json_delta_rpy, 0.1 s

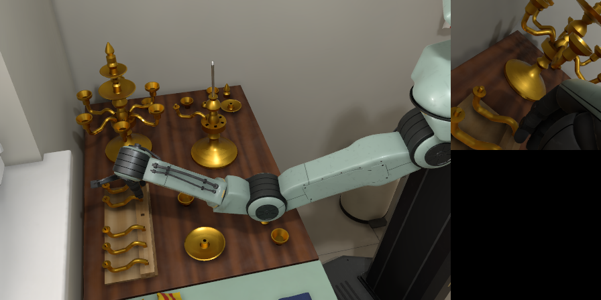R 677 -394 82, -8 -3 -100, -22 -97 5, 23, tips 19 35 148, 31 77 150, 8 77 150, -13 48 79. Base. Camera 818 476 1009, -32 -66 -68, -90 43 0

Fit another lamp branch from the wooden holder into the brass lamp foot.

{"arm": {"position": {"x": 15.2, "y": 9.2, "z": 1.0}, "rotation": {"roll": -0.6, "pitch": 0.9, "yaw": -0.1}, "grip": 0.21}}
